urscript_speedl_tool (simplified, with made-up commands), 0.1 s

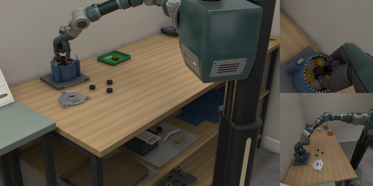R -344 622 1569, 0 100 0, -88 0 48, 11, tips 16 28 124, 15 65 125, 6 44 74, -10 40 66, -21 39 59. Base. Camera 731, 0 45 89, 100 -1 0

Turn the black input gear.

speedl(in_tool([0.000, 0.000, 0.000, 0.00, 0.00, 0.00]), a=5)
rq_move(234)
set_thumb([0.000, 0.021, 0.000])
set_index([0.000, 0.000, 0.000])
set_middle([0.000, 0.000, 0.000])
set_ring([0.000, 0.000, 0.000])
set_little([0.000, 0.000, 0.000])
set_base([0.000, 0.000, 0.00])
